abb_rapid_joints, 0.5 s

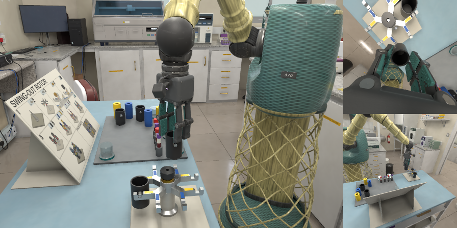R joints 136 10 10 86 -18 -53 33, 845 -241 194, -1 0 -100, -36 -93 1, 42. Torso joints 679. Camera 1387 5 475, -84 -40 -37, -43 90 1
MoveAbsJ [136.2,10.2,9.8,86.2,-18.2,-52.6,32.7], vmax, fine, tool0;
g_MoveTo 42.1;
Set_torso [678.9];

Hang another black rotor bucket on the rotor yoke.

MoveAbsJ [130.7,4.9,13.2,77.6,-16.3,-55.3,36.5], vmax, fine, tool0;
g_MoveTo 32.3;
Set_torso [680.2];
